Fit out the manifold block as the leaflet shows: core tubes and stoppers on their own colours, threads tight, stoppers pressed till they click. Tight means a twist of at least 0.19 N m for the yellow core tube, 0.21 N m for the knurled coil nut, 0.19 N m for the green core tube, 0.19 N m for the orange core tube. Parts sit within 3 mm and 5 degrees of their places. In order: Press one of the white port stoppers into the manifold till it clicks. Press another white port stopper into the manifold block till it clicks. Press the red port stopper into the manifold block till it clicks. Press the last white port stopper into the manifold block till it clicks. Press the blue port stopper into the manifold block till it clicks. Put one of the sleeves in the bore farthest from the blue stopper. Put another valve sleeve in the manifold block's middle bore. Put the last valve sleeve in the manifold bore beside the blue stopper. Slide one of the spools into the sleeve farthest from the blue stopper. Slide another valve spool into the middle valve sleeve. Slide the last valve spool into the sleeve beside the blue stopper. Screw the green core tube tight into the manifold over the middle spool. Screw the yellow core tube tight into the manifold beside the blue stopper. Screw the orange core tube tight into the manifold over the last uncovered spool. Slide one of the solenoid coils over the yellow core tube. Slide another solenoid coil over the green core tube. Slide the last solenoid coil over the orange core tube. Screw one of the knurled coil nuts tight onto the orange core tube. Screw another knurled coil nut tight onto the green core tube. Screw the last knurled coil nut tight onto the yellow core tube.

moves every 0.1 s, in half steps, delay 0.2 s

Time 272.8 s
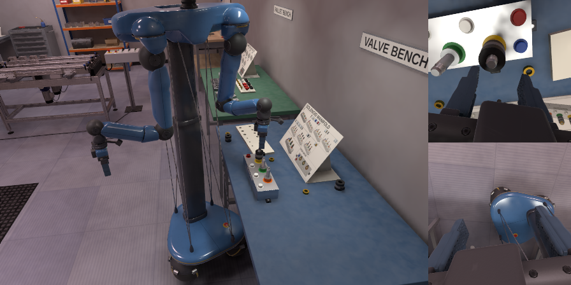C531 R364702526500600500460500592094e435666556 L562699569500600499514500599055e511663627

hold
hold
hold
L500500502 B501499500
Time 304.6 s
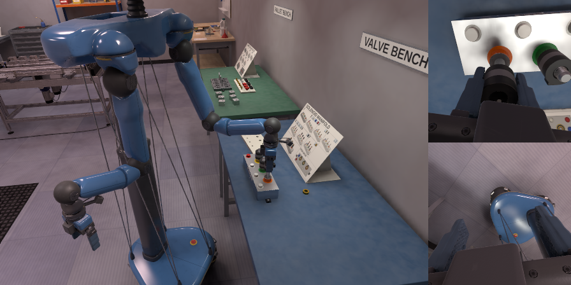C531 R382702416500600500413500550094e421666483 L562706523500600500512500599041e494658562

L500534500
L500528500
L500520500
L500512500
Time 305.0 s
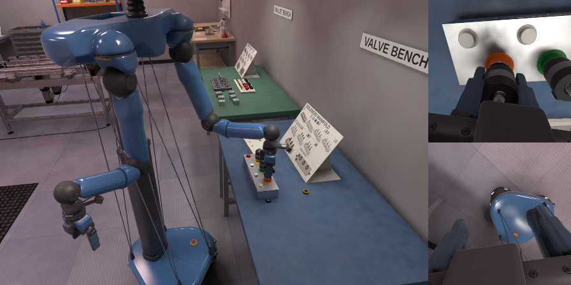C531 R382702416500600500413500550094e421666483 L562714523500600500512500599041e493659563

L500504500
hold
hold
L498502502500500500514
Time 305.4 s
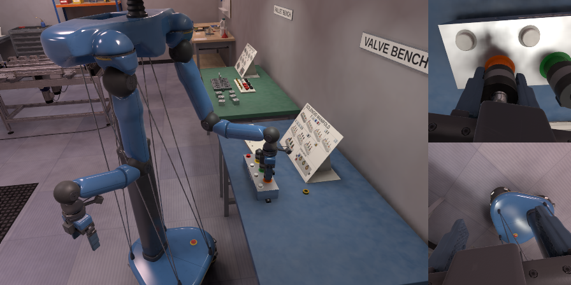C531 R382702416500600500413500550094e420666483 L562716523500600500512500599041e493659563

L498502502500500500511
hold
L500502500
L500496500
L500480500
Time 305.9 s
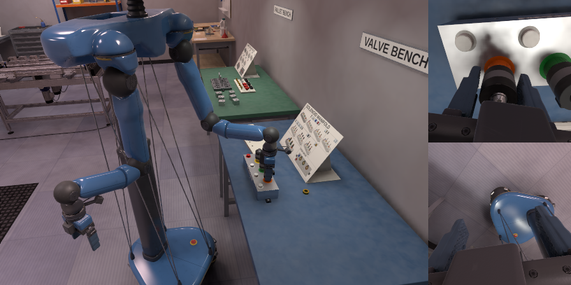C531 R382702416500600500413500550094e420666483 L562716523500600500512500599055e492659563

L500462500
L500448500
L500444500
L500446500
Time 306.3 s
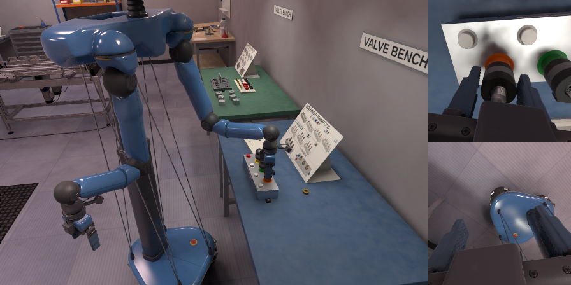C531 R382702416500600500413500550094e420666483 L562712523501600500512500599052e493659563

L500452502500498500500
L491464511500490500500
L481476522500482500500
L466490542500468502500
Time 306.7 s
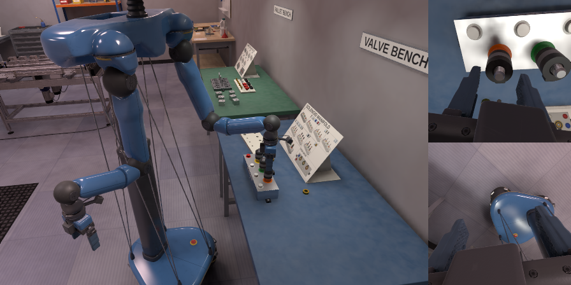C531 R382702416500600500413500550094e420666483 L562700524501600500511500599052e494658562

L454498561500452502500
L448504576500442500500
L445510586502436500500
L448514592502434500500
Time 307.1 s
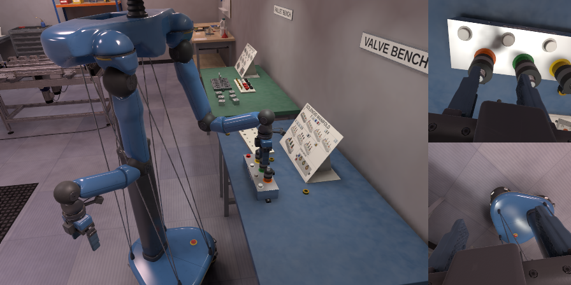C531 R382702416500600500413500550094e421666483 L555697532500600500487500599052e487662567

L454518593500434500500
L458520593500434502500
L461522596502434502500
L465524598502434500500
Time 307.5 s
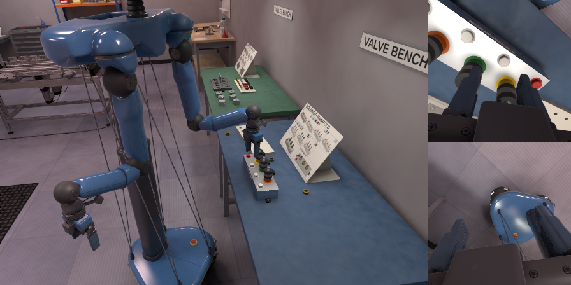C531 R382702416500600500413500550094e420666483 L544700552501600500441501580052e472666577

L469526601502434500500
L473526601502434500500
L475526602502434500500
L477526602502434500500
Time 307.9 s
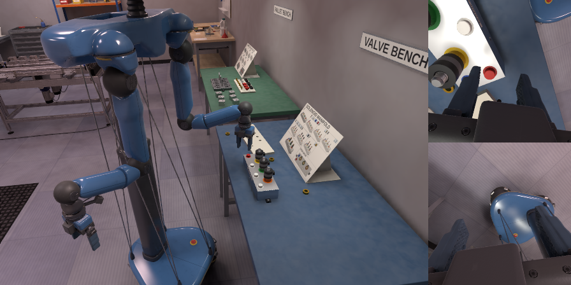C531 R382702416500600500413500550094e421666483 L536705574500600500409500541052e459666581

L481526602502434500500
L483528603502434500500
L483528603502434500500
L484528605502434500500
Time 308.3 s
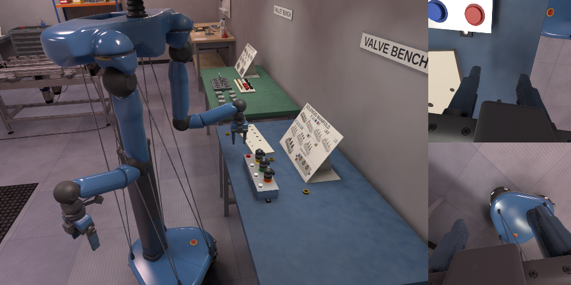C531 R382702416500600500413500550094e420666483 L531711596500600500400500491052e454666579

L484526607502434500500
L484526607502434500500
L484526605502434500500
L484524605502434500500
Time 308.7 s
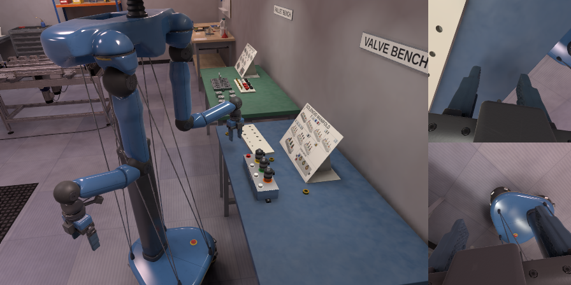C531 R382702416500600500413500550094e420666482 L527717619500600499418499443052e459666579

L484524607502434500500
L482524605502434500500
L480522604502434500500
L479518596502440500500
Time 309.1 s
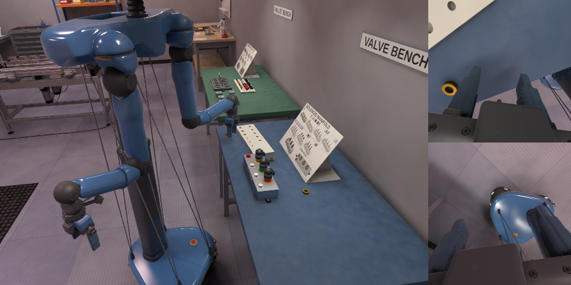C531 R382702416500600500413500550094e420666483 L523723642500600499456499410052e467666585

L479516584502448500500
L486514563502460500500
L491510537500476500500
L496504518500488500500
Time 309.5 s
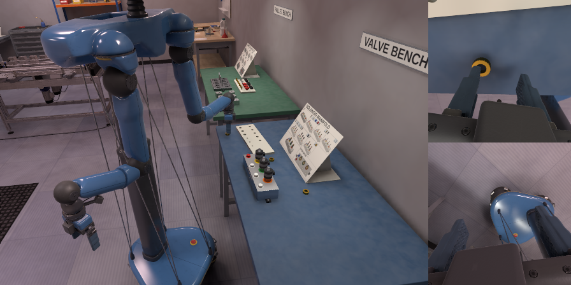C531 R382702416500600500413500550094e420666483 L518727662500600499501499400052e473664597

hold
hold
hold
L502508498
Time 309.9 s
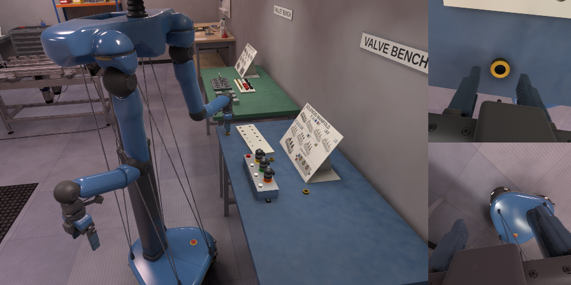C531 R382702416500600500413500550094e421666483 L517729668500600499514499401052e474663601

L504516499
L502526500
L500532500
L500528500
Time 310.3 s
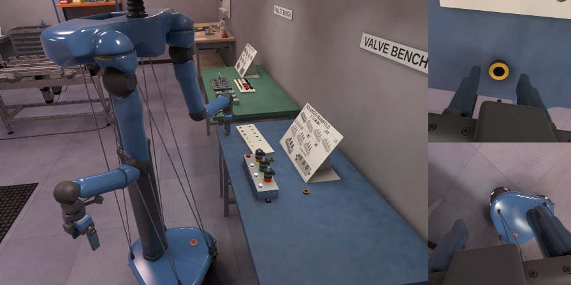C531 R382702416500600500413500550094e421666483 L517730667500600499513499401052e475663601

L500518500
L500508500
hold
hold
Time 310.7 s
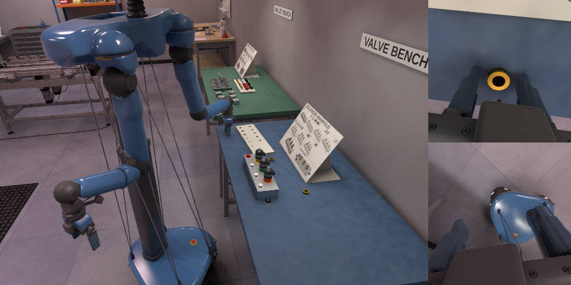C531 R382702416500600500413500550094e420666483 L517736667500600499513499401052e475663601

L500498500500500500460
L500500500500500500460
L500500500500500500460
L500500500500500500460
L500498500500500500470
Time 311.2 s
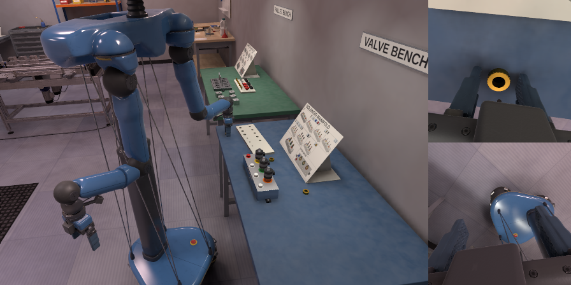C531 R382702416500600500413500550094e420666483 L517737667500600499513499401042e475663601

hold
L500496500
L500482500
L500466500
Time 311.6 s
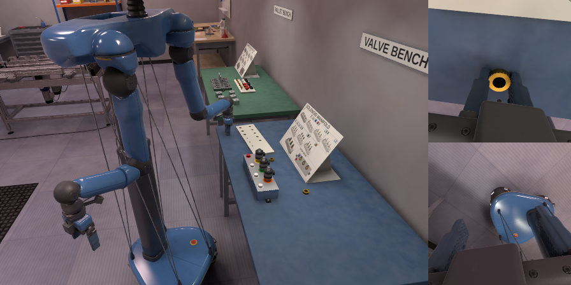C531 R382702416500600500413500550094e420666483 L517737667500600499513499401029e475663601

L500456500
L500456498
L498472498
hold
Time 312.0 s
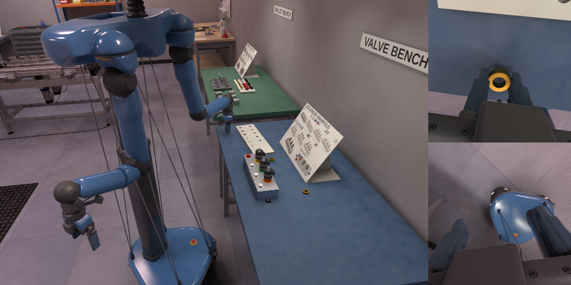C531 R382702416500600500413500550094e420666483 L518730667500600500513500401029e475663601

hold
hold
hold
hold
L504494488500494500500
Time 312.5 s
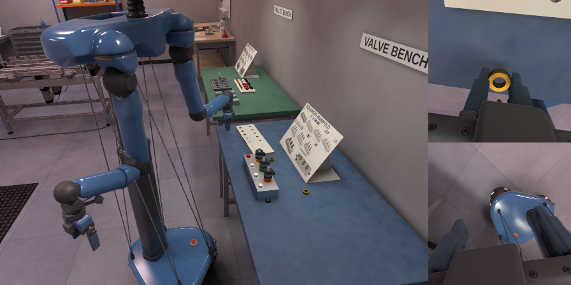C531 R382702416500600500413500550094e420666483 L517727667500600499513499401029e474663600

L510490471500488500500
L515486447500478500500
L520484426500468500500
L522482410500460500500
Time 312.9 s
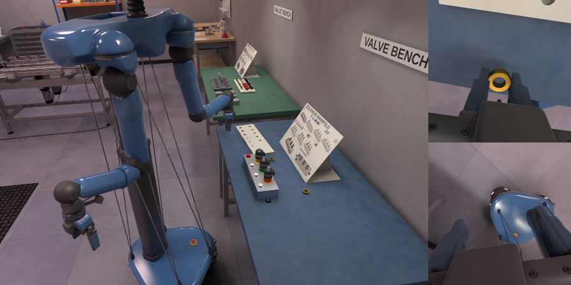C531 R382702416500600500413500550094e420666483 L519725663500600500520500402029e474664598

L521480402500456500500
L521480400500456500500
L519478398498456500500
L517478397498456500500
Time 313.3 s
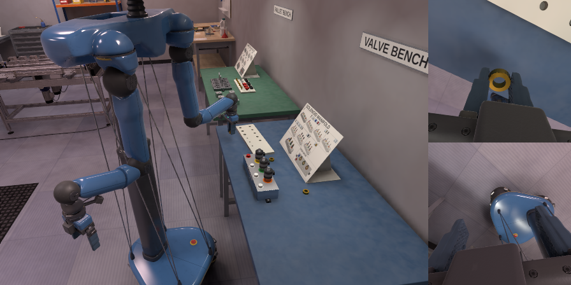C531 R382702416500600500413500550094e421666483 L523721643500600501549501413029e468666587

L517478397498456500500
L517476397498454500500
L517476397498454498500
L518476395498456498500
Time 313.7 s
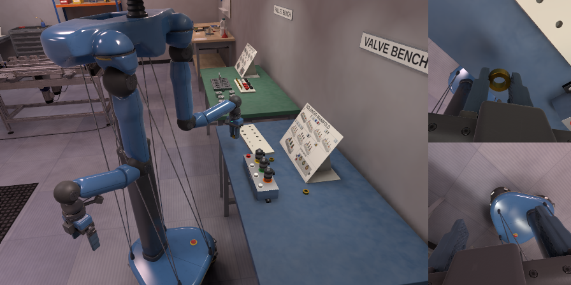C531 R382702416500600500413500550094e421666483 L527716620499600500575501434029e460666580

L517476397498456500500
L519476398498454500500
L521476398498454500500
L523476398498456500500
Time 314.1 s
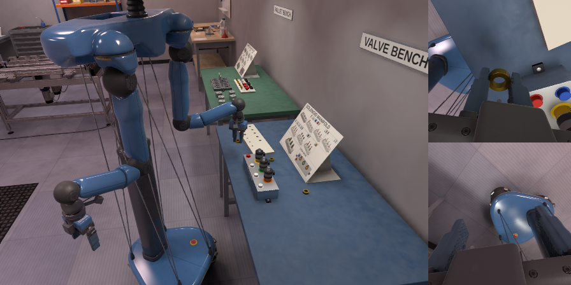C531 R382702416500600500413500550094e421666483 L531711597500600501593500464029e455666578

L525478398498456500500
L529478399498454500500
L531478399498454500500
L535478400498456500500
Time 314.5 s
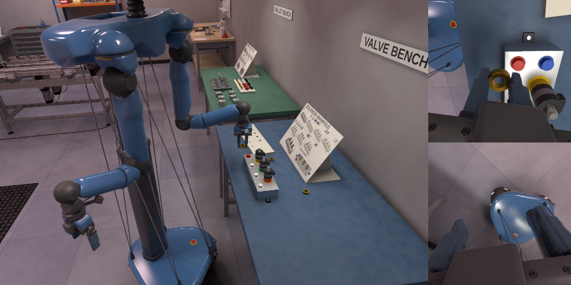C531 R382702416500600500413500550094e421666483 L536706575500600501600500497029e457666581

L541480400498456500500
L545482403498454500500
L547484405498454500500
L552488408498454500500
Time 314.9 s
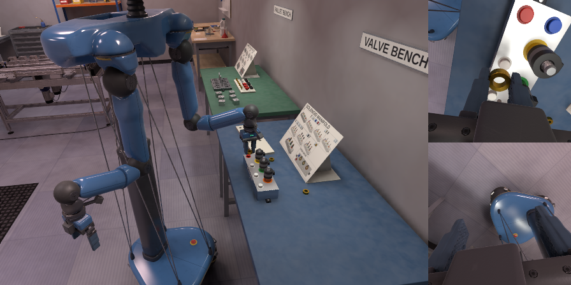C531 R382702416500600500413500550094e421666483 L543701553500600501595500531029e469666578

L556490410498456500500
L555494418498460498500
L551500432500464498500
L540506453500474500500
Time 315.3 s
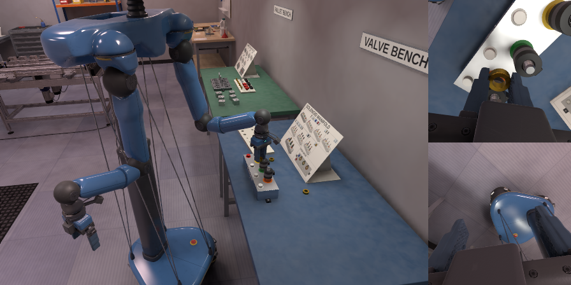C531 R382702416500600500413500550094e420666483 L555699533500600500579500561029e484663569

L526506469498482500500
L514504486
hold
hold
